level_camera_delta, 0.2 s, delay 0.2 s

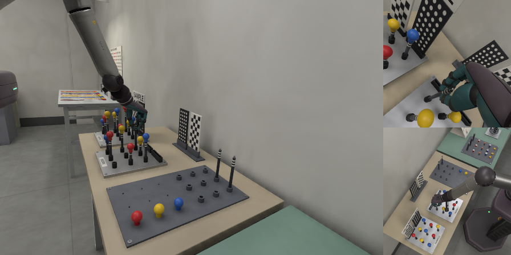R -239 264 858, 0 100 0, 61 0 79, 3, tips 15 37 124, 24 55 126, 7 55 126, -10 41 63, -21 39 57. Base. Camera 1208, 2 27 96, 100 -8 0

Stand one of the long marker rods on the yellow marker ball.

R500507500500500500499t500499500i500501500m500500500r500500500l500500500 B500500500
